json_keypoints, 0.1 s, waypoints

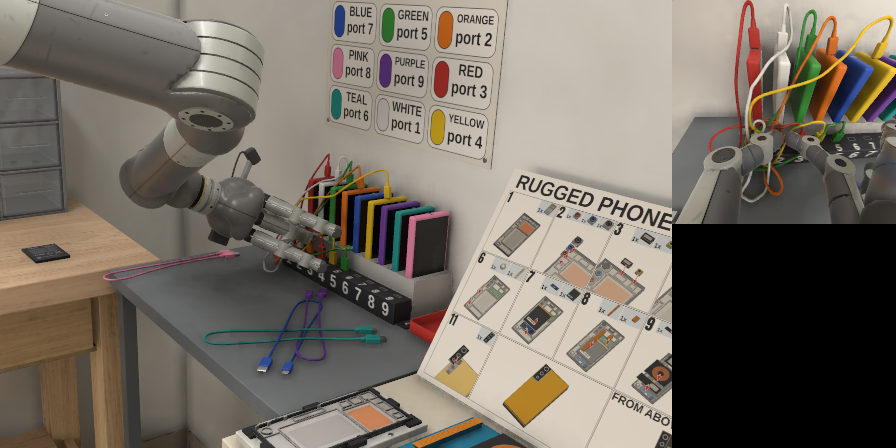R 753 -64 76, 78 -44 -43, -47 -88 6, 1, tips 0 -13 175, 30 123 159, 0 11 178, -30 120 161. Base. Camera -263 -810 473, 80 53 -29, 56 -83 4
{"arm": {"points": [658.9, -10.4, 127.8, 758.0, -54.2, 75.1, 747.9, -73.1, 76.3], "thumb": [0.0, -13.2, 175.4], "index": [30.3, 122.6, 158.7], "middle": [0.0, 11.5, 177.6], "ring": [-30.3, 120.3, 160.9]}, "base": [0.0, 0.0, 0.000]}

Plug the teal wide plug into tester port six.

{"arm": {"points": [628.7, -18.8, 138.1, 728.6, -60.7, 85.0, 716.4, -83.7, 86.5], "thumb": [0.0, -16.4, 175.9], "index": [30.3, 125.0, 156.7], "middle": [0.0, 13.6, 177.9], "ring": [-30.3, 125.1, 157.4]}, "base": [0.2, 0.0, -0.001]}
